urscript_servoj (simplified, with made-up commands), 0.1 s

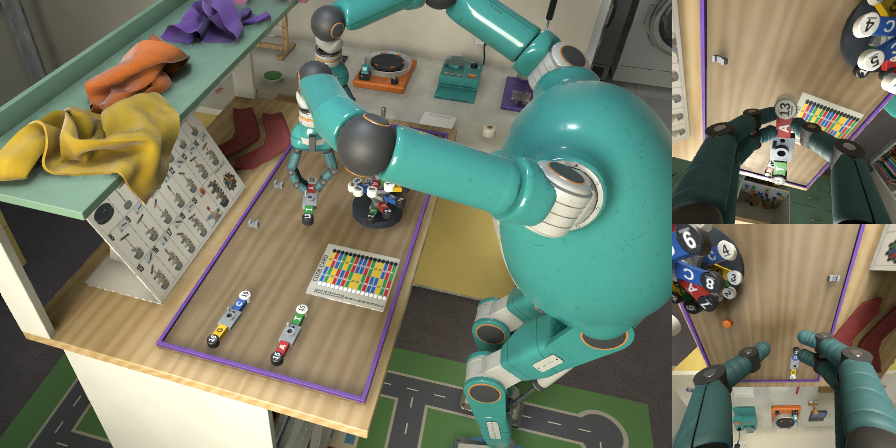R joints 134 46 -100 77 113 -88 50, 565 -102 216, 3 -14 -99, 100 8 2, 29, tips 0 -24 145, 12 23 147, -12 22 147. L joints 127 51 -95 88 -73 87 -102, 535 117 169, 1 13 -99, -96 -29 -5, 12, tips 0 15 145, 12 -14 146, -12 -14 146. Torso joints 419. Base. Camera 185 1049 930, 23 -72 -66, -95 -30 0
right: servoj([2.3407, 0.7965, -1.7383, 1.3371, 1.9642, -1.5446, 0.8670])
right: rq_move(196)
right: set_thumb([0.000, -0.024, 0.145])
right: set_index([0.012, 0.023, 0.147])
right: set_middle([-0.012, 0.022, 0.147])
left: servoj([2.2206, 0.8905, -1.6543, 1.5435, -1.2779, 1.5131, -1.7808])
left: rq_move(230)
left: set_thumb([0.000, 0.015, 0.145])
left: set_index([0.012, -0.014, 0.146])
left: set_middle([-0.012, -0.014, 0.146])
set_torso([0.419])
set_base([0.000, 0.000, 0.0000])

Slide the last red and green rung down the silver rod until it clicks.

right: servoj([2.2642, 0.8880, -1.7609, 1.3460, 1.9129, -1.4762, 0.8188])
right: rq_move(195)
right: set_thumb([0.000, -0.024, 0.146])
right: set_middle([-0.012, 0.023, 0.146])
left: servoj([2.3259, 0.7770, -1.6458, 1.3947, -1.1634, 1.6597, -1.6179])
left: rq_move(255)
left: set_thumb([0.000, -0.007, 0.134])
left: set_index([0.012, 0.003, 0.139])
left: set_middle([-0.012, 0.003, 0.139])
